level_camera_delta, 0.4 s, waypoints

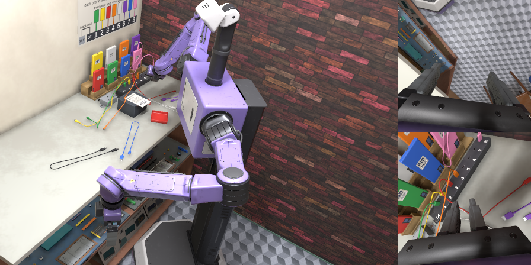R -74 1084 1891, -32 73 61, 95 22 23, 21. L -96 1016 793, 0 100 0, 24 0 -97, 94. Base. Camera 1215, 11 59 80, 98 -18 0

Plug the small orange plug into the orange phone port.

R469487427459548489500 L500500500500500500500 B500500500
